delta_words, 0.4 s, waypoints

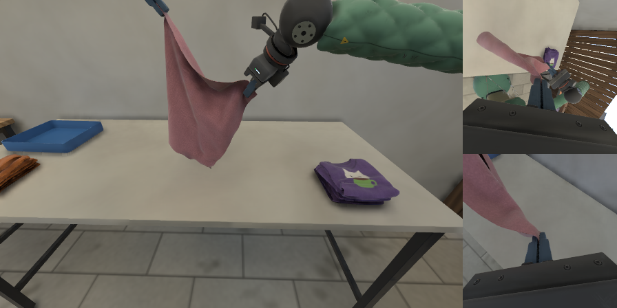R 49 125 523, -39 73 56, 64 -22 74, 2. L -163 -59 550, 65 76 2, 76 -65 -4, 2. Base. Camera 442, 0 53 85, 100 0 0

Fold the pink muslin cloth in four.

R right 11 up 12 near 13 tipnear 5 ccw 6 tipright 5 close 2 L left 11 down 17 near 16 tipnear 11 ccw 12 tipleft 1 close 2 B500500500
